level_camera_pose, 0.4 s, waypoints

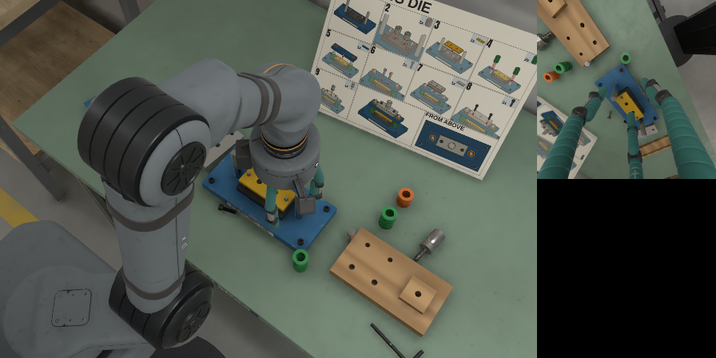R -1 809 400, 1 100 1, -49 1 -87, 74. Camera 970, -4 88 48, 100 4 0
R500702350501600501451501413074

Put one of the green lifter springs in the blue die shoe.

R505715335501600501460501408074
